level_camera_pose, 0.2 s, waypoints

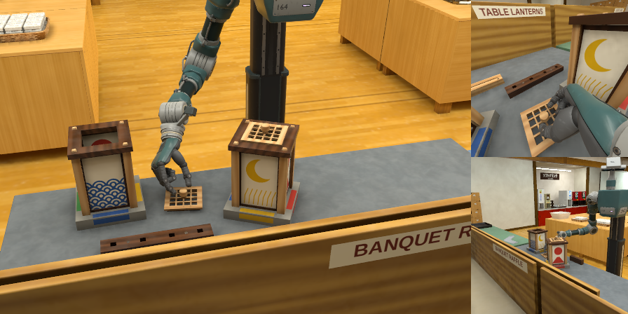R -154 755 1105, 45 77 -45, -68 -3 -73, 23, tips 15 20 124, 15 74 125, 6 43 74, -10 40 66, -21 39 60. Base. Camera 800, 0 51 86, 100 0 0
R461689526545577455432497427023t500500500i500500500m500500500r500500500l500500500 B500500500

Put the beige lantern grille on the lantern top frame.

R463691525545577455432497427019t500504499i500495500m500501500l500500499
